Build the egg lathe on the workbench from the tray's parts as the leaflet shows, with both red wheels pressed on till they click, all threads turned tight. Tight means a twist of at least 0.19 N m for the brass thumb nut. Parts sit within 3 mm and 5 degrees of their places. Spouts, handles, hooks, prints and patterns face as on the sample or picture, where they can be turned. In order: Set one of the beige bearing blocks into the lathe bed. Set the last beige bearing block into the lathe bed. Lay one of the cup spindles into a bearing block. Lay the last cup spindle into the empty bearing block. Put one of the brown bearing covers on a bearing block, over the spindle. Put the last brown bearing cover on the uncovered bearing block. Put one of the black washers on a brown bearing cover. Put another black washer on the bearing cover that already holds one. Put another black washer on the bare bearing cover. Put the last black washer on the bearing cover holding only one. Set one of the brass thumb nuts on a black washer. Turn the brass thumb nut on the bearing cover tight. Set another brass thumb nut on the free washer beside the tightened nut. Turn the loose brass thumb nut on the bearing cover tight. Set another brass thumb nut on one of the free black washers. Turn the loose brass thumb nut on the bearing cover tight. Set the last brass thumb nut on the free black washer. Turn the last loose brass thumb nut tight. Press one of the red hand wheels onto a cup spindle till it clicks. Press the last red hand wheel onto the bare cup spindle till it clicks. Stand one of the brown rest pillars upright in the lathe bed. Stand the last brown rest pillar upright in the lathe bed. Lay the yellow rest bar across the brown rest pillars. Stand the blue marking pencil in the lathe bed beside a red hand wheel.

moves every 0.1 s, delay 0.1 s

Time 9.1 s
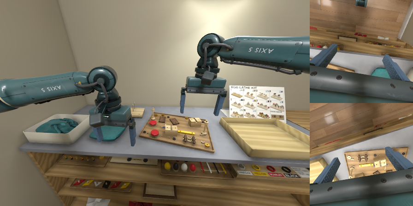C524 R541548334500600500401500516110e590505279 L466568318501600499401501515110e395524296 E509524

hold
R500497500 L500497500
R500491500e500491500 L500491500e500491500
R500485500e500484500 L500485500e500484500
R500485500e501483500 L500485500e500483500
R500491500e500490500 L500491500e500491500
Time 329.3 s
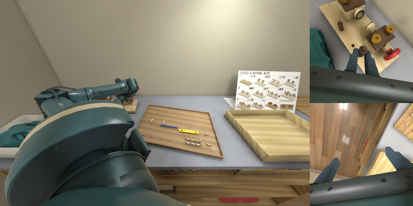C534 R608544268500600500446500584110e598500194 L438598399449572548570502571016e411552325 E557534

L473523506
L488524503e499503498
L498519501
hold
L501502499
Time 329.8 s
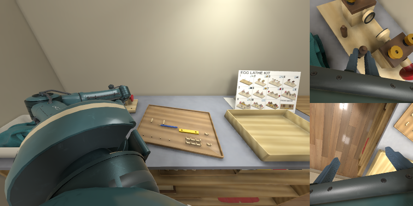C535 R608544268500600500446500584110e598500194 L429608401449571549570501571016e408553320 E557534

hold
hold
L500501500
L500503500
L500504500
L500505500
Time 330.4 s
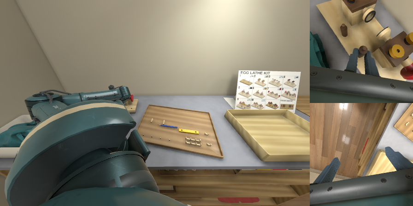C535 R608544268500600500446500584110e598500194 L429609401449571549570501571016e408552320 E557534

L500506500
L500506500
L500507500
L500507500
L500507499
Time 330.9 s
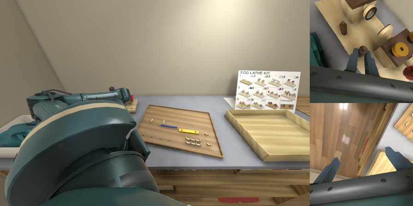C534 R608544268500600500446500584110e598500194 L429612401449571549570501571016e408552321 E557534

L500508499
L500509499
L500510500
L500510500
L500509499
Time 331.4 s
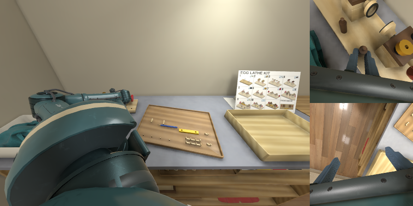C534 R608544268500600500446500584110e598500195 L429614401449570549570501571016e409552322 E557534

L500509499e500504499
L500509499
L499511500
L500502501500500500500
L500502500499500499500
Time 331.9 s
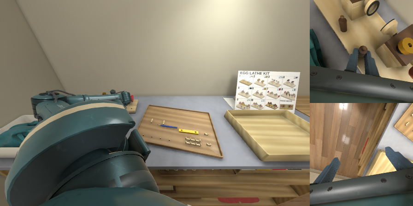C534 R608544268500600500446500584110e598500195 L429616401448569550570500572016e409553323 E557534

hold
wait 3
L500501500500500500500
hold
hold
hold
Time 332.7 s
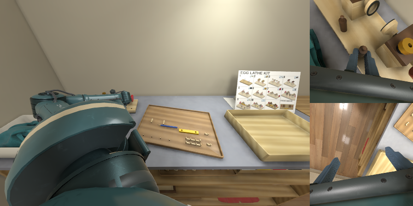C535 R608544268500600500446500584110e598500194 L429616401448570550570500572016e409553322 E557534

L500500500
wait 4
L500501500500500500516
L500501500499500499500
L500501500498501499500
hold
hold
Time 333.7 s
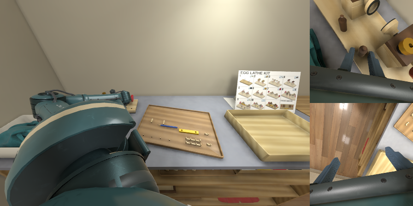C535 R608544268500600500446500584110e598500194 L429616401449571549570501571032e409553321 E557534

hold
L506492494
L513485488
L526482483
L538484480e508500511
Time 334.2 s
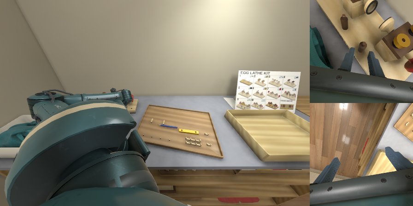C534 R608544268500600500446500584110e598500194 L432612397450571549570501571032e408552321 E557534

L548487478e514500519
L553490478500499499503e520498526
L556492478498497495500
L558494477496495490500
L558496477495492486500
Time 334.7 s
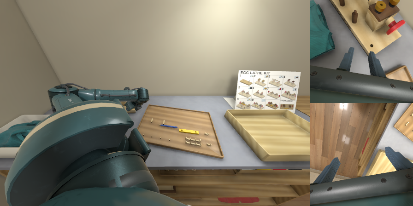C535 R608544268500600500446500584110e598500194 L459606386452574547569499573035e416551331 E557534

L558497477494490484500
L559497477493489484500
L559497477492489484500
L559497477492489484500
L559497477492488484500
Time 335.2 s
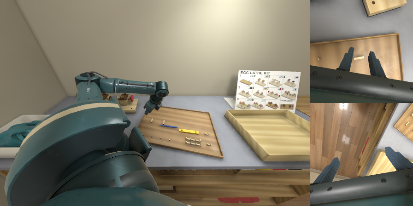C535 R608544268500600500446500584110e598500194 L491604373467590530552491585035e433544345 E557534

L559498477491488485500
L560498477491488485500
L560498477491488486500e538488511
L560499477490488486500e539489509
L559501477490489488500e540492507
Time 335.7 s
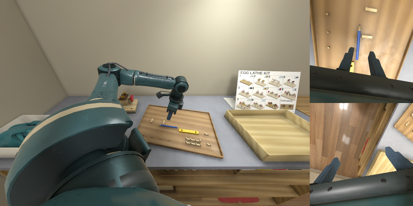C535 R608544268500600500446500584110e598500194 L522603361487599510529494595035e453538353 E557534

L558504478492491490500e541496505
L549510482495494494500e539500503
L537516487e533502501
L520521493e522505500
L506522498500500499500e508506500
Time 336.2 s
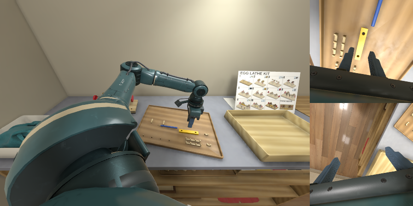C534 R608544268500600500446500584110e598500194 L547608351498600499518501598035e474536355 E557534

L500514500
hold
hold
hold
L500507501
L500514501
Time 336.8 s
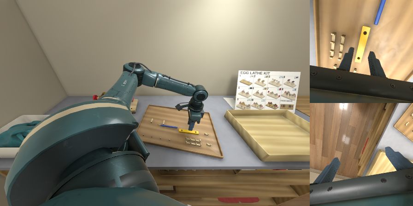C535 R608544268500600500446500584110e598500194 L548613351499600499517501598035e476537355 E557534

L500518500
L500518500
L500517500
L500514500
L500509500
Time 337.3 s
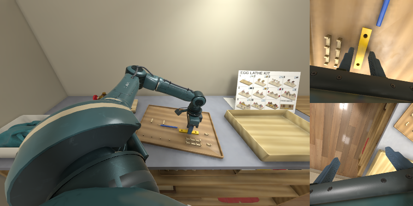C535 R608544268500600500446500584110e598500194 L548621351499600499517501598035e478541356 E557534

L500505500
hold
hold
L500500500500500500465
hold
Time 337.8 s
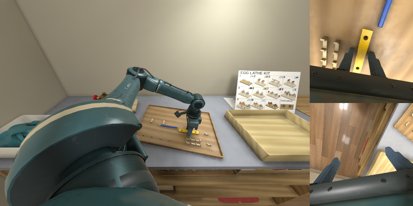C535 R608544268500600500446500584110e598500194 L548624351499600499517501598035e479542356 E557534

hold
hold
hold
hold
L500499500
L500496500
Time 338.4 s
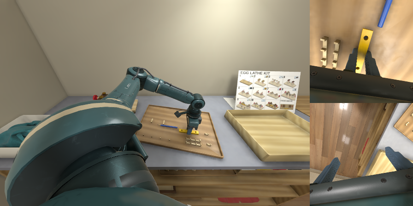C535 R608544268500600500446500584110e598500194 L548624351499600499517501598019e479542356 E557534

L500491500
L500485500
L500480500
L500479500
L500483500e497492500
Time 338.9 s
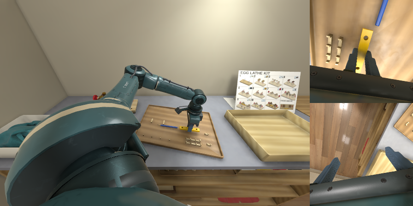C535 R608544268500600500446500584110e598500194 L548617351499600499517501598019e477540356 E557534

L500490500e499494500
Le501496499
L500501500
hold
hold
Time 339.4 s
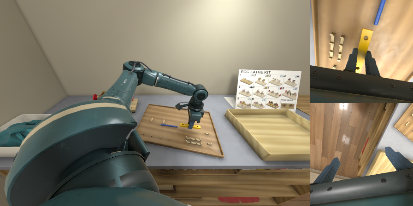C535 R608542268500600500446500584110e598500194 L548612351499600499518501598019e476536355 E557534

L499489500
L496478502
L481474508
L464478514
L451483519500499500500
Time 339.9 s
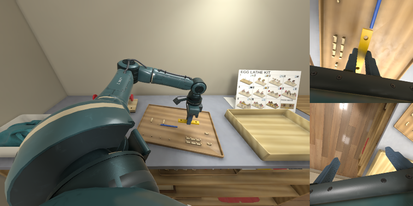C534 R608543268500600500446500584110e598500195 L542604354499600499517501598019e472534355 E557534

L444488522500498500500
L442491522500497501500
L442493522500497501500
L442494523500497501500
L441495523500497501500
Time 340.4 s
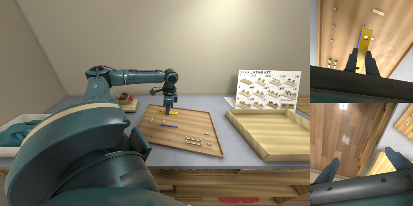C535 R608543268500600500446500584110e598500194 L513598365499600499514501599019e443540350 E557534

L441496523500497501500
L442496523500497500500e464520474
L442496523500497500500e471520476
L442496522500497501500e477518478
L442497523500497501500
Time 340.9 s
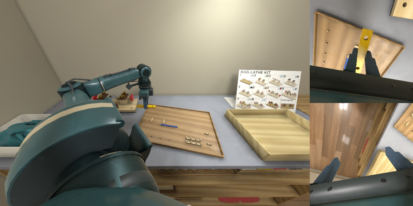C535 R608543268500600500446500584110e598500194 L482595377500600499508501600019e422550337 E557534

L442497523500497500500
L441498523500497501500
L441498523501497501500e488498487
L441498523501497501500
L441499523
